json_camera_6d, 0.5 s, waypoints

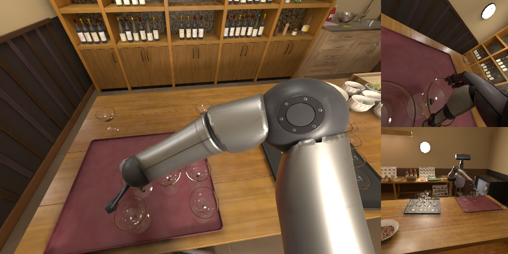R -188 171 485, 0 69 72, -71 -51 49, 81, tips 11 -12 102, 18 90 104, 3 90 102, -12 91 100. Base. Camera 1499, 0 -69 -72
{"arm": {"position": [-0.188, 0.171, 0.485], "rotation": [-0.708, 0.509, -0.490, -0.706, -0.514, 0.487], "gripper": 0.081, "thumb": [0.011, -0.012, 0.102], "index": [0.018, 0.090, 0.104], "middle": [0.003, 0.090, 0.102], "ring": [-0.012, 0.091, 0.100]}, "base": [0.000, 0.000, 0.000]}

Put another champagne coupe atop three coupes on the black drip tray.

{"arm": {"position": [-0.188, 0.171, 0.485], "rotation": [-0.708, 0.509, -0.489, -0.706, -0.514, 0.487], "gripper": 0.069, "thumb": [0.006, 0.004, 0.105], "index": [0.018, 0.088, 0.104], "middle": [0.003, 0.084, 0.103], "ring": [-0.011, 0.082, 0.102]}, "base": [0.000, 0.000, 0.000]}
